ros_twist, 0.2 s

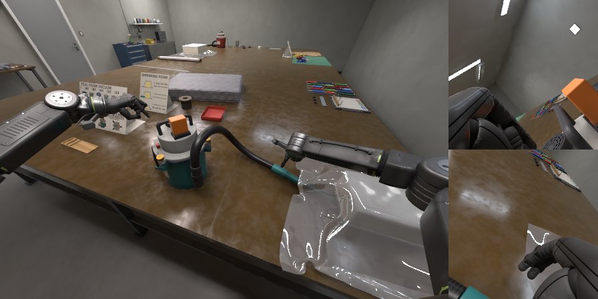R 623 -287 92, 12 12 -98, 71 -71 0, 63, tips 13 1 104, 20 77 105, 5 77 105, -9 34 56, -18 33 50. L 623 274 323, 36 -53 -77, -43 63 -64, 0, tips 17 -37 68, 14 -40 104, 5 -37 63, -8 -33 55, -18 -32 50. Base. Head 0 40. Camera 137 -3 574, 76 0 -65, 0 -100 0

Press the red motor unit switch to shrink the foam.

right_twist: {linear: {x: 0.000, y: 0.000, z: 0.000}, angular: {x: 0.00, y: 0.00, z: 0.00}}
right_gripper: {position: 0.063}
right_thumb: {thumb_x: 0.000, thumb_y: 0.000, thumb_z: 0.000}
right_index: {index_x: 0.000, index_y: 0.000, index_z: 0.000}
right_middle: {middle_x: 0.000, middle_y: 0.000, middle_z: 0.000}
right_ring: {ring_x: 0.000, ring_y: 0.000, ring_z: 0.000}
right_little: {little_x: 0.000, little_y: 0.000, little_z: 0.000}
left_twist: {linear: {x: 0.000, y: -0.002, z: 0.000}, angular: {x: 0.00, y: 0.00, z: 0.00}}
left_gripper: {position: 0.000}
left_thumb: {thumb_x: 0.000, thumb_y: 0.000, thumb_z: 0.000}
left_index: {index_x: 0.000, index_y: 0.000, index_z: 0.000}
left_middle: {middle_x: 0.000, middle_y: 0.000, middle_z: 0.000}
left_ring: {ring_x: 0.000, ring_y: 0.000, ring_z: 0.000}
left_little: {little_x: 0.000, little_y: 0.000, little_z: 0.000}
cmd_vel: {linear: {x: -0.022, y: -0.037}, angular: {z: 0.09}}
head: {pan: 0.00, tilt: 0.00}
